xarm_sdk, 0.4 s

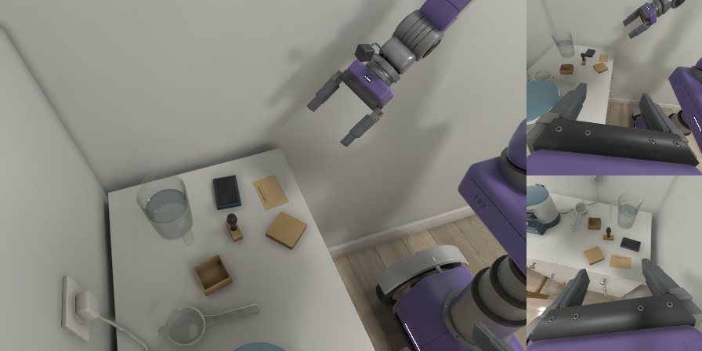R 420 -316 199, 77 12 -62, 31 -93 21, 94. L 466 134 231, 2 -90 -43, -100 1 -7, 94. Camera 696 192 736, -15 -61 -78, -95 30 -4
right.set_servo_cartesian([419.7, -315.8, 198.7, 161.4, -48.9, 32.8])
right.set_gripper_position(850)
left.set_servo_cartesian([465.6, 133.6, 231.1, -171.5, -64.0, -98.3])
left.set_gripper_position(850)

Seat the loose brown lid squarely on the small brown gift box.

right.set_servo_cartesian([480.2, -272.1, 146.8, 163.2, -36.7, 41.6])
left.set_servo_cartesian([465.8, 133.6, 231.1, -171.5, -64.0, -98.3])
